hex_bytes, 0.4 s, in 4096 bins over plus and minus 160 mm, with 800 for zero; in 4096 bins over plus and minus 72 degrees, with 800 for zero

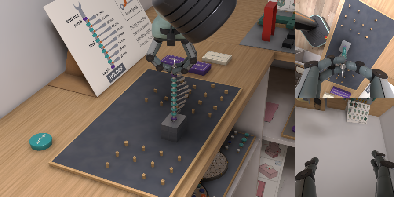R 876 -110 1089, 12 39 91, -99 -5 16, 126, tips 0 -75 146, 12 74 147, -12 74 147. L 35 527 967, 0 100 0, -99 0 11, 0, tips 0 10 129, 12 -7 131, -12 -6 131. Base. Camera 1537, -2 53 85, 100 5 0

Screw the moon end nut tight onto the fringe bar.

8008008008008008000008008008008008008008008008007DA7F67FE7FB803D33FFF800800800800800800800800800800800800
